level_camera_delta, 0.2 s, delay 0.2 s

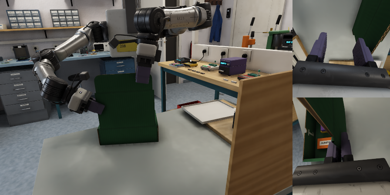R -186 265 632, 86 50 7, 7 2 -100, 6. L -21 143 577, -19 98 -11, -8 10 99, 56. Camera 429, -2 34 94, 100 5 0

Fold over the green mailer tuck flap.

R500500500500500500494 L407491506493498477500
